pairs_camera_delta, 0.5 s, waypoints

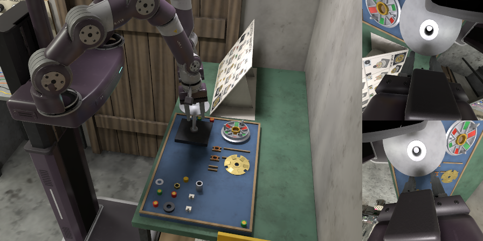R 52 -18 1308, 12 76 63, 99 -12 -4, 41. L 46 -104 1409, 11 77 63, -99 12 4, 40. Base. Camera 1849, -2 -76 -65

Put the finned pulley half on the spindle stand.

R: position x=+0 y=+3 z=+6 rotation rx=+1.0 ry=+0.3 rz=-0.5 grip=-1 | L: position x=+0 y=+7 z=+2 rotation rx=-0.2 ry=+0.1 rz=-0.2 grip=-1 | base forward=+0 left=+0 turn_left=+0.0
